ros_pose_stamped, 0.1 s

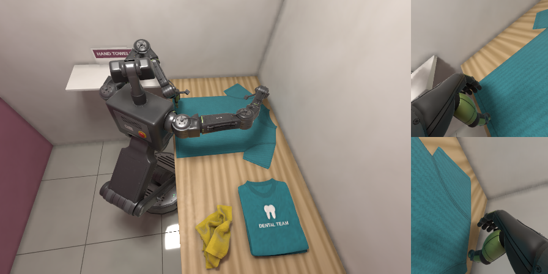R 660 -497 66, 29 -35 -89, 84 54 6, 60, tips 15 10 124, 21 84 125, 4 85 125, -12 85 122, -27 87 109. L 327 -11 70, 6 -8 -99, -89 -45 -2, 60, tips 15 -9 124, 21 -84 126, 4 -84 125, -12 -85 122, -27 -87 109. Base. Camera -452 -531 1020, 53 20 -82, 44 -89 7
right_pose: {position: {x: 0.6598, y: -0.4968, z: 0.0657}, orientation: {x: 0.474, y: 0.848, z: -0.086, w: 0.219}}
right_gripper: {position: 0.0597}
right_thumb: {thumb_x: 0.0151, thumb_y: 0.0096, thumb_z: 0.1244}
right_index: {index_x: 0.0210, index_y: 0.0841, index_z: 0.1255}
right_middle: {middle_x: 0.0040, middle_y: 0.0846, middle_z: 0.1249}
right_ring: {ring_x: -0.0124, ring_y: 0.0849, ring_z: 0.1217}
right_little: {little_x: -0.0274, little_y: 0.0871, little_z: 0.1090}
left_pose: {position: {x: 0.3274, y: -0.0111, z: 0.0705}, orientation: {x: 0.851, y: -0.522, z: 0.047, w: 0.019}}
left_gripper: {position: 0.0595}
left_thumb: {thumb_x: 0.0145, thumb_y: -0.0094, thumb_z: 0.1245}
left_index: {index_x: 0.0210, index_y: -0.0838, index_z: 0.1257}
left_middle: {middle_x: 0.0041, middle_y: -0.0842, middle_z: 0.1254}
left_ring: {ring_x: -0.0124, ring_y: -0.0853, ring_z: 0.1216}
left_little: {little_x: -0.0274, little_y: -0.0871, little_z: 0.1090}
base: {forward: 0.0000, left: 0.0000, turn_left: 0.000}

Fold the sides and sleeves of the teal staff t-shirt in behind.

right_pose: {position: {x: 0.6666, y: -0.5028, z: 0.0428}, orientation: {x: 0.475, y: 0.848, z: -0.084, w: 0.222}}
right_thumb: {thumb_x: 0.0152, thumb_y: 0.0093, thumb_z: 0.1244}
right_index: {index_x: 0.0209, index_y: 0.0843, index_z: 0.1255}
right_ring: {ring_x: -0.0125, ring_y: 0.0847, ring_z: 0.1217}
left_pose: {position: {x: 0.3276, y: -0.0108, z: 0.0485}, orientation: {x: 0.853, y: -0.520, z: 0.045, w: 0.016}}
left_gripper: {position: 0.0600}
left_thumb: {thumb_x: 0.0147, thumb_y: -0.0091, thumb_z: 0.1245}
left_index: {index_x: 0.0209, index_y: -0.0840, index_z: 0.1257}
left_middle: {middle_x: 0.0041, middle_y: -0.0844, middle_z: 0.1254}
left_ring: {ring_x: -0.0124, ring_y: -0.0852, ring_z: 0.1216}
